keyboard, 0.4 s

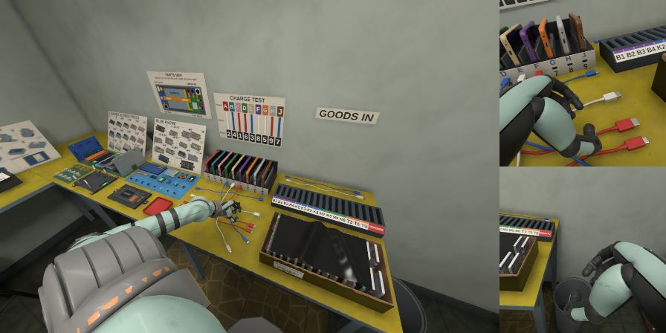R 455 447 -28, -40 82 41, 71 -1 70, 14, tips 14 21 91, 14 58 91, 6 37 62. L -69 614 454, 56 82 -14, -25 1 -97, 14, tips 14 -20 90, 14 -58 91, 5 -37 62. Base. Head 44 35. Camera 1462, -2 60 80, 100 4 0

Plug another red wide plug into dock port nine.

L> d8 f13 s4 e6
